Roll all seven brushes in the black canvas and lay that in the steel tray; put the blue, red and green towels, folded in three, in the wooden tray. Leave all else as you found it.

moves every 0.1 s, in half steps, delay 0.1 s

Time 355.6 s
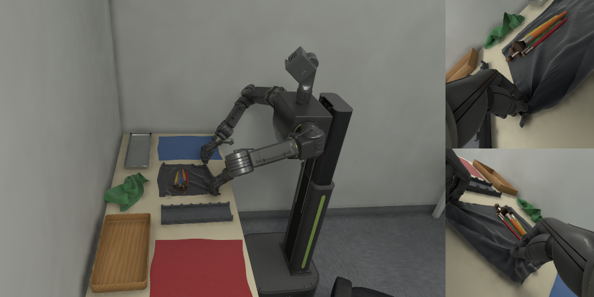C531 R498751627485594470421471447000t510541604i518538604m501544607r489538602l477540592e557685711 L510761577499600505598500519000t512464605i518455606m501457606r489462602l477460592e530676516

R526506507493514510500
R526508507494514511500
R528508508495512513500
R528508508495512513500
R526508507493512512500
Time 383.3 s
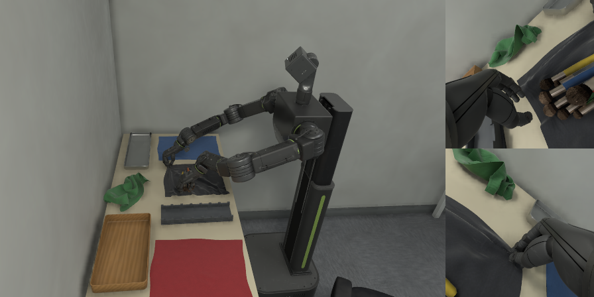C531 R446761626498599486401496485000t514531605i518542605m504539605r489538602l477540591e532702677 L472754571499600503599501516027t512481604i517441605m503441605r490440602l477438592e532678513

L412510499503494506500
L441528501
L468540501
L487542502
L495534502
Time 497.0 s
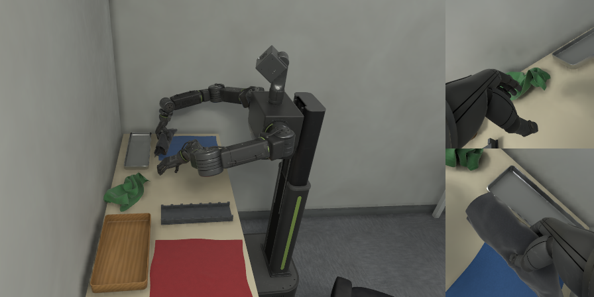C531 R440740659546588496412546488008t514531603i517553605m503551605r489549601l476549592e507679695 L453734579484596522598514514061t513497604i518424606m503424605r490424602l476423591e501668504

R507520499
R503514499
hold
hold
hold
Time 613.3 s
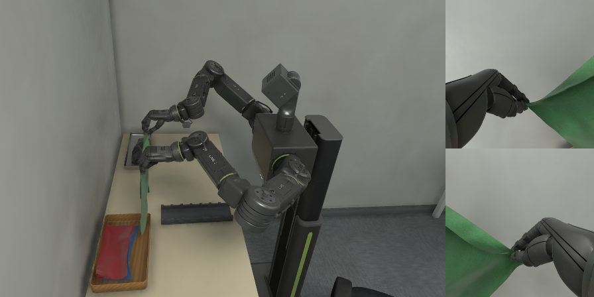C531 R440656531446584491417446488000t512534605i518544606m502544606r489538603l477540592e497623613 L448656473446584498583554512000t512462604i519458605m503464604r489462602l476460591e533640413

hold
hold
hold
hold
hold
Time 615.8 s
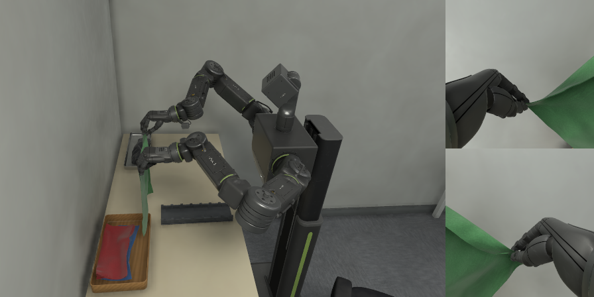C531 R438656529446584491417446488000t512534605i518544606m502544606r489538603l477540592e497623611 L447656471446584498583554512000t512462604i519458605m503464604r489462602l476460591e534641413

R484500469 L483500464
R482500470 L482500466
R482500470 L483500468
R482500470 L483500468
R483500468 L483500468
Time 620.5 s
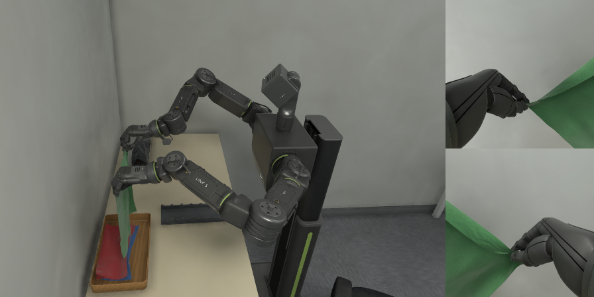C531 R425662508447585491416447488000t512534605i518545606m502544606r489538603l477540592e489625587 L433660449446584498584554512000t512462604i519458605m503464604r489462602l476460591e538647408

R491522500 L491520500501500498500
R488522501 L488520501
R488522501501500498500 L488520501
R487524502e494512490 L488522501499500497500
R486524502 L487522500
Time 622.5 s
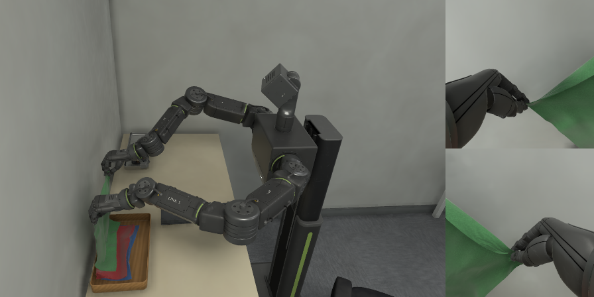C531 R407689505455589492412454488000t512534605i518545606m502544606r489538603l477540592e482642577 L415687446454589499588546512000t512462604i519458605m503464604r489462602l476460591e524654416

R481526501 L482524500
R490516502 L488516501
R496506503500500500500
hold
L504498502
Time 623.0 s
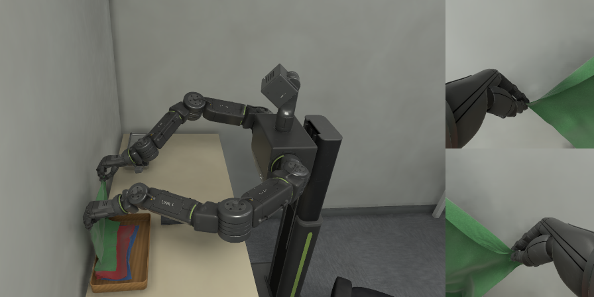C531 R403694504457590492411456488000t512534605i518545606m502544606r489538603l477540592e481646575 L411692445455590499589544512000t512462604i519458605m503464604r489462602l476460591e521655419

hold
hold
hold
hold
hold
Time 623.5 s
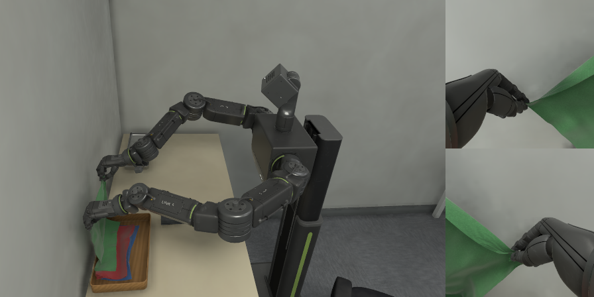C531 R403694504457590492411456488000t512534605i518545606m502544606r489538603l477540592e481646575 L411692445455589499589544512000t512462604i519458605m503464604r489462602l476460591e521655419

hold
hold
hold
hold
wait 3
R505498503500500496500 L505498503500500496500
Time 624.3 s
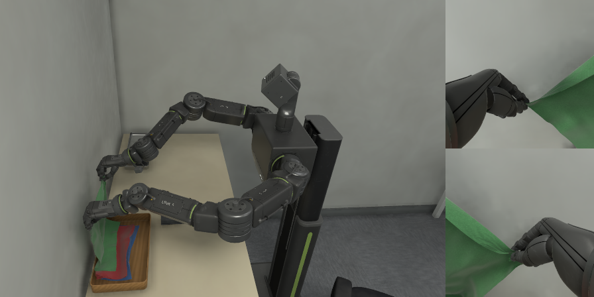C531 R403694505457590492411456488000t512534605i518545606m502544606r489538603l477540592e481646575 L411692445455589499589544512000t512462604i519458605m503464604r489462602l476460591e521655418

R510498503502500492500 L510498503502500492500
R512498504501500489500 L512498504501500489500
R513500505501500489500e502492496 L513498505501500489500
R513500505501500489500 L513498505501500489500
R513500505501500489500 L513498505502500488500
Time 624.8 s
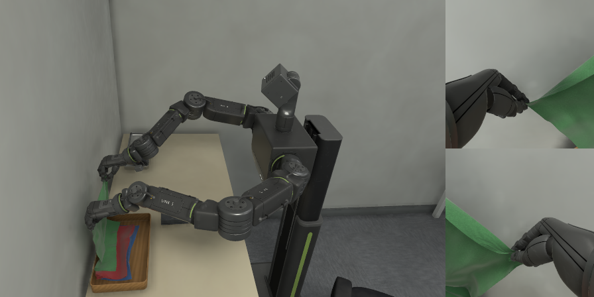C531 R404694505462592493408462487000t512534605i518545606m502544606r489538603l477540592e481645575 L413692446461592500591539512000t512462604i519458605m503464604r489462602l476460591e521654419

R513500505501500489500 L514500503502500488500
R513500505502500488500 L513500505501500489500
R513500505502500488500 L513498505501500489500
R514498503501500489500 L513498505501500489500
R514498503501500489500 L512498502501500489500
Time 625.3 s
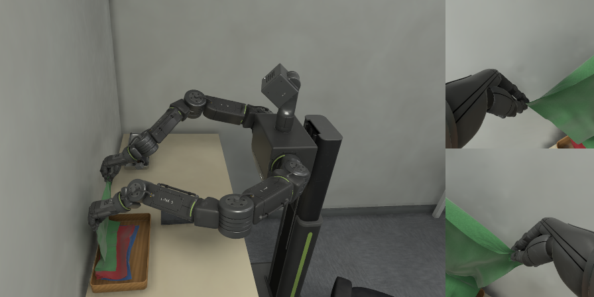C531 R407695505471596495405470487000t512534605i518545606m502544606r489538603l477540592e482644575 L416692446469595501594530513000t512462604i519458606m503464604r489462602l476460591e521652419

R513498505501500489500 L512500502500500487500
R513500505502500488500 L512500504500500487500
R513500505502500488500 L513500505502500488500
R513500505501500489500 L513498505501500489500
R513500505501500489500 L513498505501500489500
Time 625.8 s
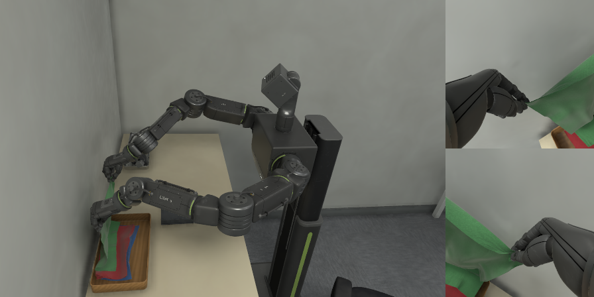C531 R410695506479598496403479487000t512534605i518545606m502543606r489538603l477540592e482643575 L418693446479598503597521513000t512461604i519458606m503464604r489462602l476460591e521650419

R513500505501500489500 L513498505501500489500
R513500505501500489500 L513500505501500489500
R512500504501500489500 L513500505501500489500
R512498504501500489500 L512500504501500489500
L508498502
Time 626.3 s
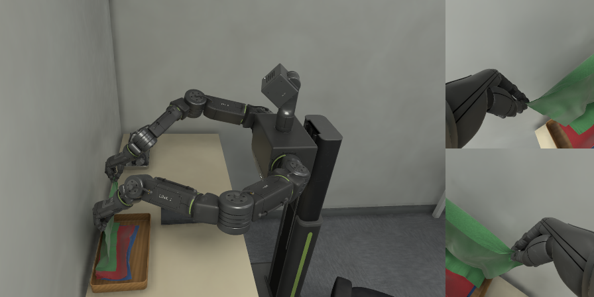C531 R412695506488599497402487487000t512534605i518545606m502543606r489538603l477540592e482643575 L421693447487599504598513513000t512461604i519458606m503464604r489462602l476460591e520649420

hold
hold
L504498502
hold
hold
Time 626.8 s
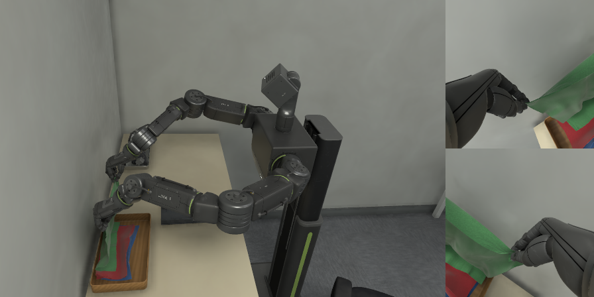C531 R413695506490599497401489487000t512534605i518545606m502543606r489538603l477540592e482643575 L421693447489599504599511513000t512461604i519458606m503464604r489462602l476460591e520649420

hold
hold
hold
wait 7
R504488502 L502486501
R502476501 L502474501
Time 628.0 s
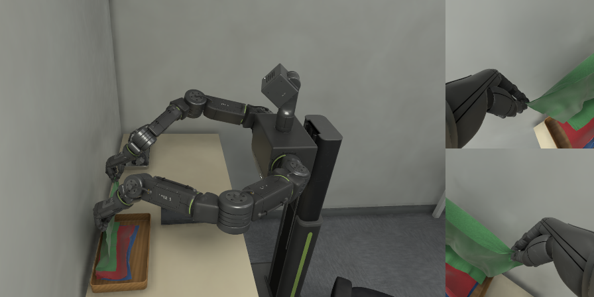C531 R413695506490599497401489487000t512534605i518545606m502543606r489538603l477540592e482643575 L421693447489599504599511513000t512461604i519458606m503464604r489462602l476460591e520649420

R502466501 L502462501
R501464503e505486491 L501460503
R501462503e505484491 L499458502e494480511
R499464502e505488491 L500460500
R502462501e504488493 L503460499
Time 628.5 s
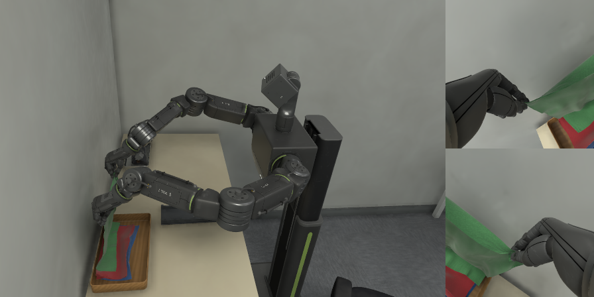C531 R413689506490599497401489487000t512534605i518545606m502543606r489538603l477540592e483640574 L421686447489599504599511513000t512461604i519458606m503464604r489462602l476460591e520647421

R506466501e503490495 L506462501
R508466502e504490497 L508462502
R512468504e504488500 L512462504
R512470504 L514464503
R514472503 L514466503
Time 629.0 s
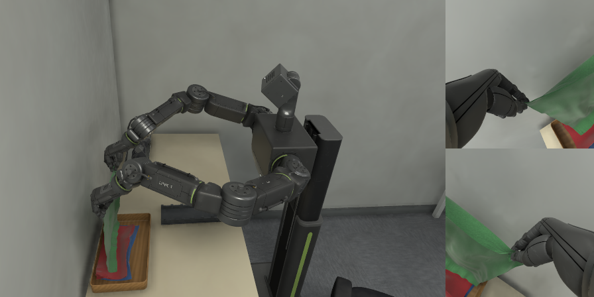C531 R413681505490599497401489487000t512534605i518545606m502543606r489538603l477540592e484637574 L422678446489599504599511514000t512461604i519458606m503464604r489462602l476460591e521643421

R514472503 L514468503
R516472504 L514468503
R516474504 L517470502
R520476504 L519472503
R522480505 L522478505
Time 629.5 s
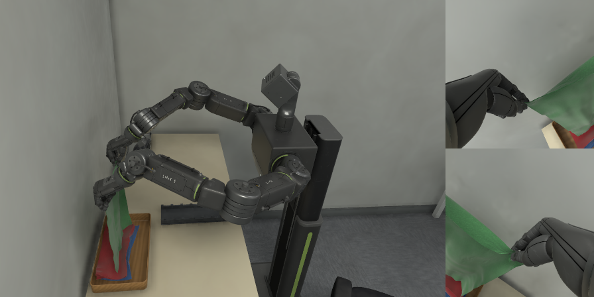C531 R416676505490599497401489487000t512534605i518545606m502543606r489538603l477540592e485634575 L425671446489599504599511514000t512461604i519458606m503464604r489462602l476460591e523640420

R524484506 L524482506
R527488505 L527486505
R526490507 L527490505
R526490507 L527492505
R524492506 L522492505
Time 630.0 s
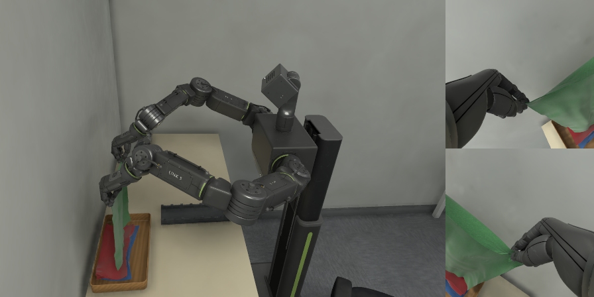C531 R421672506490599497401489487000t512534605i518545606m502543606r489538603l477540592e486631578 L429668447489599504598511513000t512461604i519458606m503464604r489462602l476460591e526639418

L516494504
hold
hold
R503498504
hold
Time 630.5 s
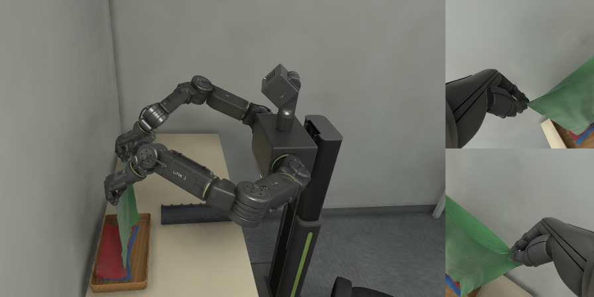C531 R424671506490599497401489487000t512534605i518545606m502543606r489538603l477540592e486630580 L432667447489599504599511513000t512461604i519458606m503464604r489462602l476460591e528639417

hold
hold
hold
hold
hold
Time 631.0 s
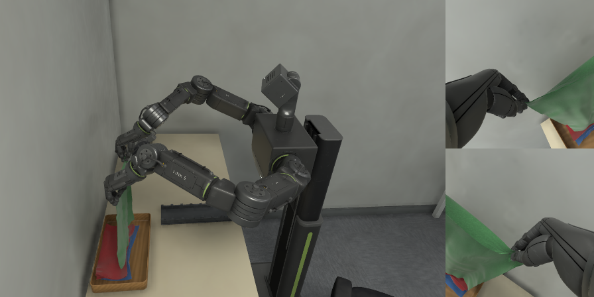C531 R424671506490599497401489487000t512534605i518545606m502543606r489538603l477540592e486630580 L432667447489599504599511513000t512461604i519458606m503464604r489462602l476460591e528639417

hold
hold
hold
hold
hold
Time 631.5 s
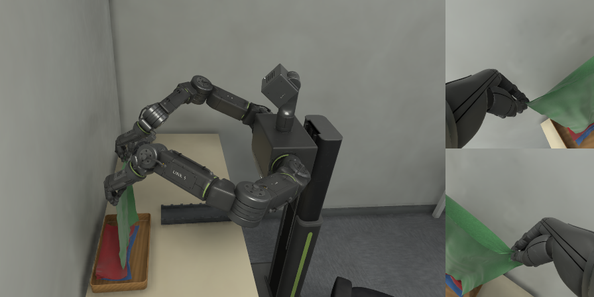C531 R424671506490599497401489487000t512534605i518545606m502543606r489538603l477540592e486630580 L432667447489599504599511513000t512461604i519458606m503464604r489462602l476460591e528639417

hold
hold
hold
hold
hold
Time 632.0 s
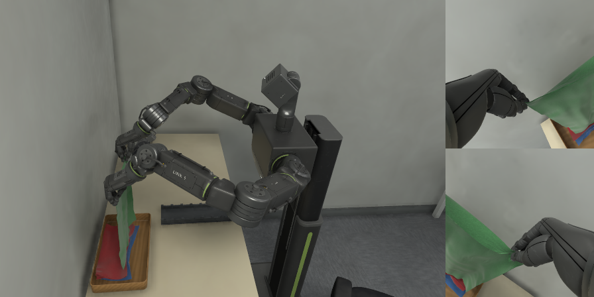C531 R424671506490599497401489487000t512534605i518545606m502543606r489538603l477540592e486630580 L432667447489599504599511513000t512461604i519458606m503464604r489462602l476460591e528639417

hold
hold
hold
hold
hold
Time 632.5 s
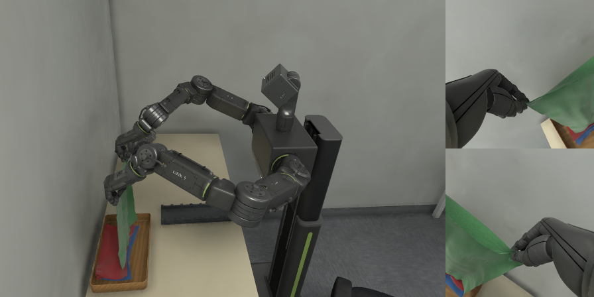C531 R424671506490599497401489487000t512534605i518545606m502543606r489538603l477540592e486630580 L432667447489599504599511513000t512461604i519458606m503464604r489462602l476460591e528639417

hold
hold
R504504502 L505502503
R505510503e501500498 L505508503
R507514504 L505512503
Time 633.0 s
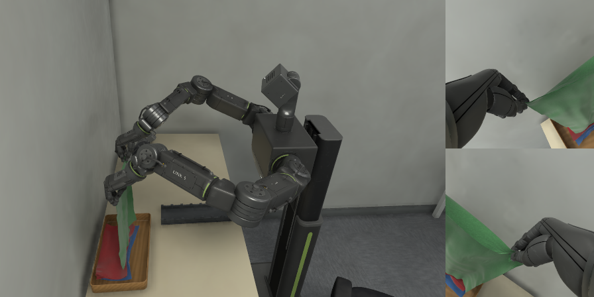C531 R424671506490599497401489487000t512534605i518545606m502543606r489538603l477540592e486630580 L432667447489599504599511513000t512461604i519458606m503464604r489462602l476460591e528639417

R507514504 L505514503
R504516505 L505516503
R501516503 L503516504
R499518502 L499518502e496500503
R497518501 L497518501
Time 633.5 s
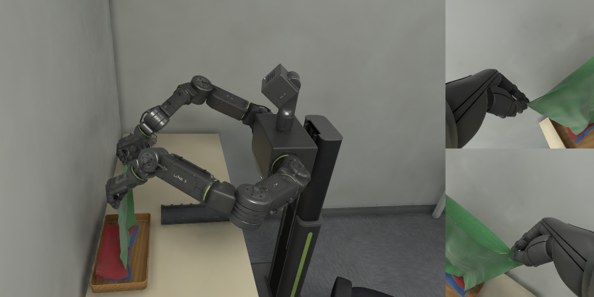C531 R424675506490599497401489487000t512534605i518545606m502543606r489538603l477540592e486630580 L433671447489599504599511513000t512461604i519458606m503464604r489462602l476460591e529641416

R495518502 L495518502
R492518503 L493518501
R490518502 L488518501
R487518502 L488516501
R487518502 L488516501
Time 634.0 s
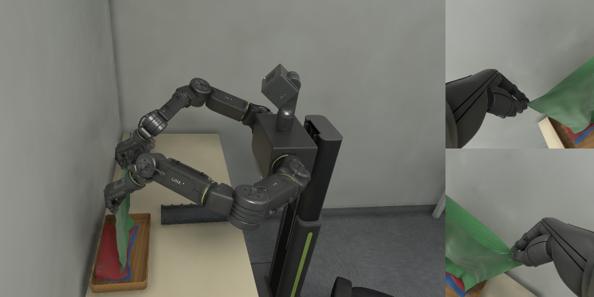C531 R423680506490599497401490487000t512534605i518545606m502543606r489538603l477540592e485633579 L431675447489599504599510513000t512461604i519458606m503464604r489462602l476460591e528641416

R490516502 L490516502
R495510502 L495510502
hold
L501498503
hold
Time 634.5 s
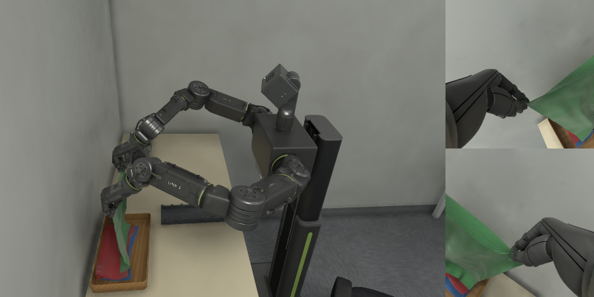C531 R420683506490599497401490487000t512534605i518545606m502543606r489538603l477540592e484635578 L429678447489599504599510513000t512461604i519458606m503464604r489462602l476460591e526643417

hold
R501500503
hold
hold
hold
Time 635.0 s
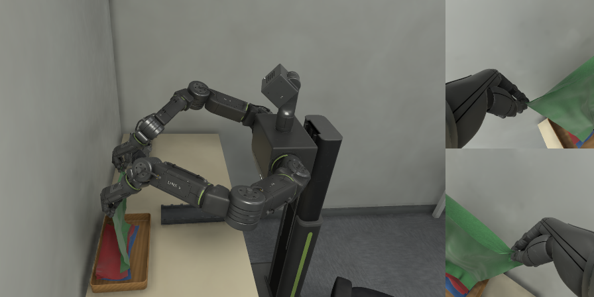C531 R420683506490599497401489487000t512534605i518545606m502543606r489538603l477540592e484635578 L428678447489599504599511513000t512461604i519458606m503464604r489462602l476460591e526643417

L504498502
hold
hold
hold
L501500503
R496504503 L495504502
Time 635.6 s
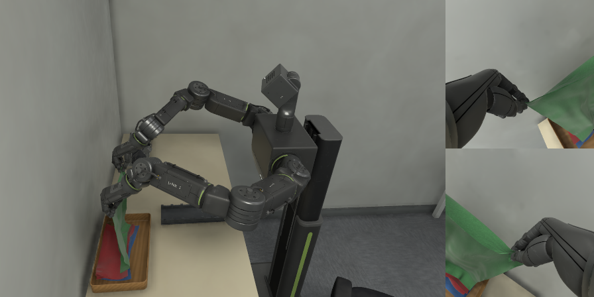C531 R420683506490599497401489487000t512534605i518545606m502543606r489538603l477540592e484635578 L429678447489599504599511513000t512461604i519458606m503464604r489462602l476460591e526643417

R490512502 L488512501
R484518501 L484516501
R479518500 L482520500
R479520500 L480518499
R482518500 L482518500
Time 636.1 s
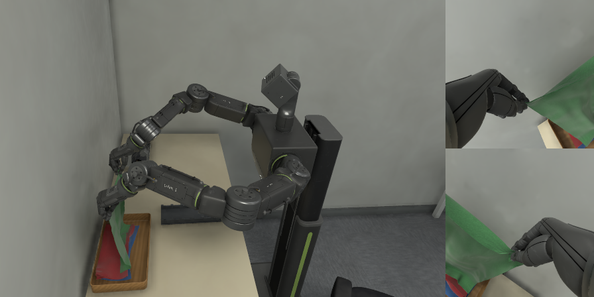C531 R417686505490599497401490487000t512534605i518545606m502543606r489538603l477540592e483638576 L425682446489599504599510513000t512461604i519458606m503464604r489462602l476460591e524644418

R482518500 L482518500
R482518500 L482518500
R481520501 L480518499
R479520500 L480520499
R482520500 L482518500
